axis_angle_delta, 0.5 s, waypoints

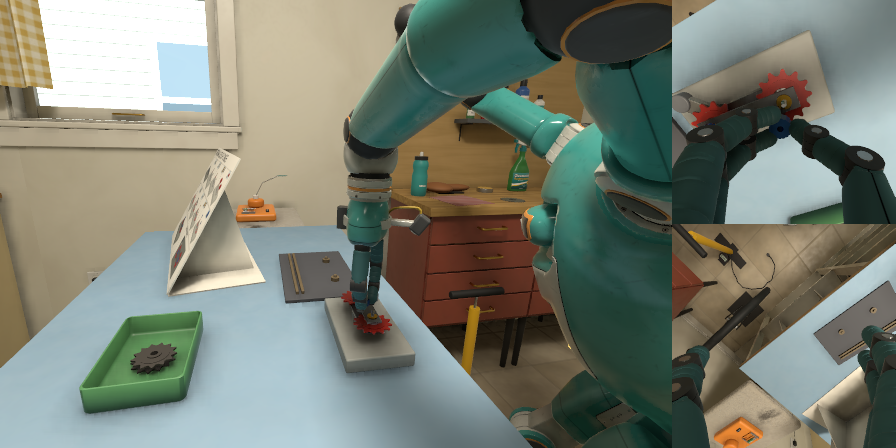R 478 -167 341, 0 0 -100, 0 100 0, 126, tips 0 -75 146, 12 74 147, -12 74 147. L 401 293 86, 0 0 -100, -18 98 0, 7, tips 0 13 145, 12 -11 146, -12 -13 146. Base. Camera 253 725 318, 40 -88 -26, -91 -42 3

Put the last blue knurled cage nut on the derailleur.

right position: 0.0 0.0 0.0
left position: -1.6 -0.1 -0.2; rotation: -0.80 0.54 -0.28 0.1; gripper: 0.0; thumb: 0.0 -1.1 -0.5; index: 0.0 0.7 -0.3; middle: 0.0 0.9 -0.4
base: 0.0 0.0 0.0
